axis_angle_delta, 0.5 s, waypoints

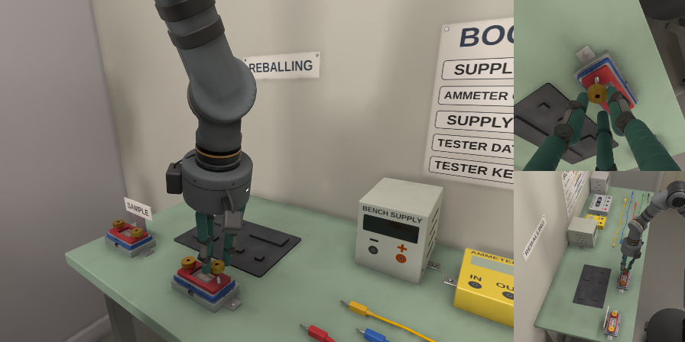R 460 -39 75, 10 26 -96, -98 -15 -14, 28. Base. Camera 146 -393 384, 74 59 -31, 61 -79 -4

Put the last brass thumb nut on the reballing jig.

position: -0.5 -0.3 -0.5; rotation: 0.28 0.14 0.95 0.5; gripper: 1.0
